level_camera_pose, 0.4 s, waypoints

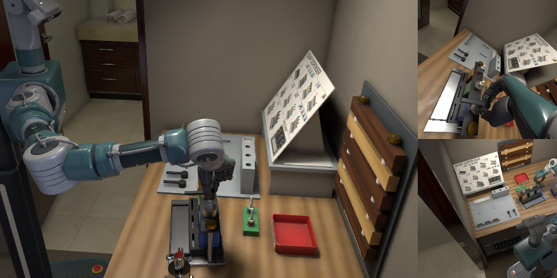R 16 551 759, 1 100 0, 27 0 96, 17, tips 15 31 124, 23 63 125, 6 64 125, -10 42 56, -22 42 51. Base. Camera 750, 1 47 88, 100 -2 0
R504638440501600500527500596017t500500500i500500500m500500500r500500500l500500500 B500500500

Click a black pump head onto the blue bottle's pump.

R504640440501600500527500596002t502517494i499490497m500490496l501499501 B500500501
